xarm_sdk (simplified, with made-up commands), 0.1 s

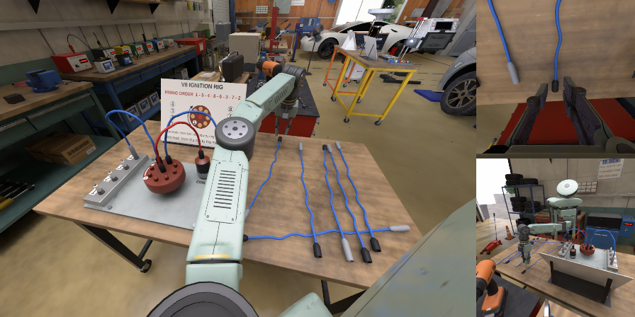R 711 -536 946, 11 -11 -99, 70 71 0, 28. Base. Head -29 41. Camera 230 -41 1351, 66 -36 -66, -48 -88 0
arm.set_servo_cartesian([710.6, -535.7, 946.4, -180.0, 9.3, 135.2])
arm.set_gripper_position(195)
base.move(0.0, 0.0, 0.0)
head.move(-28.6, 41.4)

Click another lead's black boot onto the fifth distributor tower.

arm.set_servo_cartesian([720.9, -548.1, 939.4, -180.1, 11.4, 133.2])
base.move(-0.2, 0.0, 0.0)
head.move(-28.5, 41.4)
